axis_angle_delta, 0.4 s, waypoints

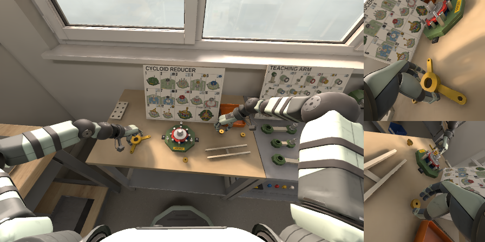R 546 -220 36, 0 0 -100, 8 100 0, 31, tips 13 18 105, 20 61 105, 5 61 105, -8 34 56. L 501 237 17, 0 0 -100, -77 64 0, 40, tips 12 -3 105, 12 -75 106, 6 -37 62, -8 -34 55. Base. Head 0 52. Camera 131 0 641, 62 0 -79, -1 -100 0

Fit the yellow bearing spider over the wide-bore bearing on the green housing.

right position: 0.0 0.0 0.0; rotation: 0.22 -0.17 0.96 0.1; gripper: 3.1; thumb: 0.0 0.0 0.0; index: 0.0 0.0 0.0; middle: 0.0 0.0 0.0; ring: 0.0 0.1 0.0
left position: 0.0 0.0 -0.3; rotation: -0.56 -0.78 0.27 0.1; gripper: 3.3; thumb: 0.0 -0.3 0.0; index: 0.0 0.6 0.0; middle: 0.0 0.0 0.0; ring: 0.0 0.0 0.0
base: 0.0 0.0 0.0
